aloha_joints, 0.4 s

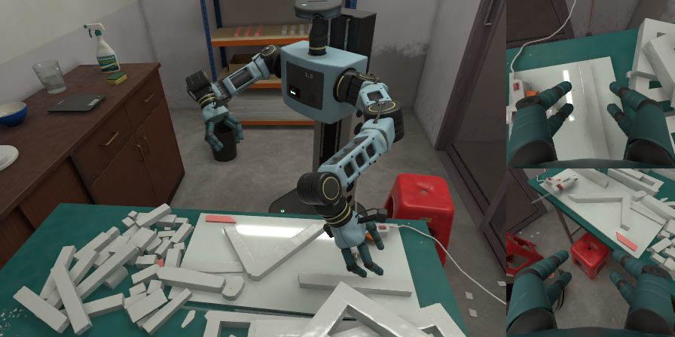R joints 65 18 -44 91 84 -86 63, 499 50 179, 3 69 -72, 100 -4 0, 59, tips 19 -38 131, 19 38 131, -19 37 131, -19 -38 131. L joints 105 52 -115 47 -105 103 24, 487 602 121, -32 47 -83, 83 56 0, 51, tips 19 34 131, 19 -34 131, -19 -34 131, -19 34 131. Torso joints 535. Camera 930 832 734, -44 -67 -60, -80 60 -8
[1.841, 0.903, -2.006, 0.827, -1.839, 1.793, 0.427, 0.46, 0.019, 0.034, 0.131, 0.019, -0.034, 0.131, -0.019, -0.034, 0.131, -0.019, 0.034, 0.131, 1.128, 0.309, -0.769, 1.594, 1.462, -1.499, 1.094, 0.53, 0.019, -0.038, 0.131, 0.019, 0.038, 0.131, -0.019, 0.037, 0.131, -0.019, -0.038, 0.131, 0.535]

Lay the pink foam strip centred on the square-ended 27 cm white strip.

[1.939, 0.971, -2.092, 1.201, -1.891, 1.748, 0.448, 0.38, 0.019, 0.029, 0.131, 0.019, -0.030, 0.131, -0.019, -0.030, 0.131, -0.019, 0.030, 0.131, 1.128, 0.309, -0.769, 1.595, 1.462, -1.499, 1.094, 0.53, 0.019, -0.037, 0.131, 0.019, 0.038, 0.131, -0.019, 0.038, 0.131, -0.019, -0.038, 0.131, 0.535]
